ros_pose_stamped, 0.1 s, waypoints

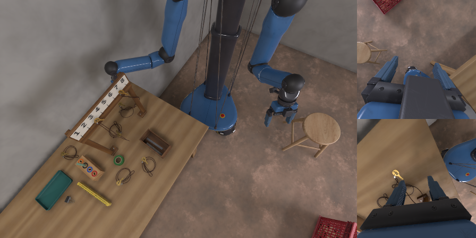R 358 -528 110, 1 0 -100, -78 62 -1, 57. L 394 362 256, 35 16 -92, 42 -91 0, 94. Base. Camera 810 57 1102, -33 -18 -93, -30 95 -8
right_pose: {position: {x: 0.3582, y: -0.5280, z: 0.1102}, orientation: {x: -0.434, y: 0.901, z: -0.004, w: 0.004}}
right_gripper: {position: 0.0571}
left_pose: {position: {x: 0.3935, y: 0.3617, z: 0.2565}, orientation: {x: -0.957, y: -0.211, z: -0.193, w: 0.043}}
left_gripper: {position: 0.0940}
base: {forward: 0.0000, left: 0.0000, turn_left: 0.000}

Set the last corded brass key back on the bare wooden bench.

right_pose: {position: {x: 0.3038, y: -0.5169, z: 0.1209}, orientation: {x: -0.436, y: 0.900, z: 0.001, w: 0.002}}
right_gripper: {position: 0.0940}
left_pose: {position: {x: 0.3942, y: 0.3621, z: 0.2562}, orientation: {x: -0.957, y: -0.211, z: -0.193, w: 0.043}}
base: {forward: -0.0002, left: -0.0011, turn_left: 0.000}
